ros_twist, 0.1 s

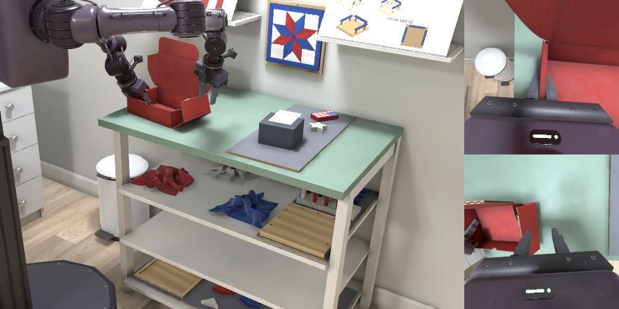R 583 -188 118, 9 27 -96, 14 -96 -26, 40. L 547 121 25, 62 8 -78, 13 -99 0, 9. Base. Camera -592 -1503 730, 64 64 -42, 72 -69 4

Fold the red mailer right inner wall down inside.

right_twist: {linear: {x: 0.021, y: -0.062, z: -0.066}, angular: {x: 0.79, y: 0.48, z: 0.12}}
right_gripper: {position: 0.040}
left_twist: {linear: {x: 0.000, y: 0.000, z: 0.000}, angular: {x: 0.00, y: 0.00, z: 0.00}}
left_gripper: {position: 0.008}
cmd_vel: {linear: {x: 0.000, y: 0.000}, angular: {z: 0.00}}
